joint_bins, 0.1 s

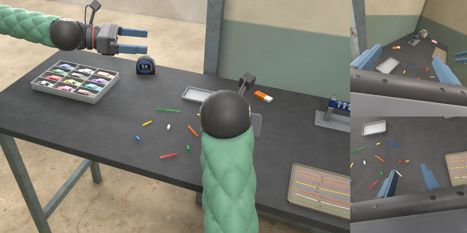R joints 55 26 -36 117 -125 90 12, 779 -24 165, 50 51 -70, 74 -67 5, 50. L joints 105 85 -100 138 19 -33 -100, 687 331 241, 93 -35 -12, -34 -94 7, 110. Torso joints 485. Camera 415 -502 662, 32 72 -62, 91 -41 0

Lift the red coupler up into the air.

131 123 120 121 125 134 132 101 128 128 128 128 128 128 128 255 128
